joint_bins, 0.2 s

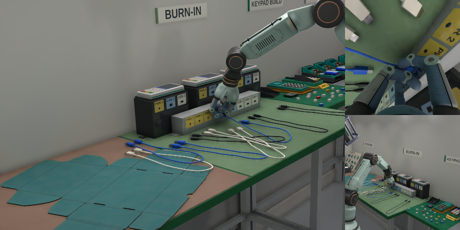R joints -24 29 83 -19 41 36, 586 220 826, 33 -1 -94, 94 0 33, 16, tips 0 27 98, 8 -6 125, -9 -7 125. Torso joints 110. Base. Camera -528 1545 1338, 69 -67 -27, -70 -71 -6

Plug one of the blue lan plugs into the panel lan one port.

127 124 134 126 126 131 1 128 128 128 128 128 128 128 128 128 128 128 128 128
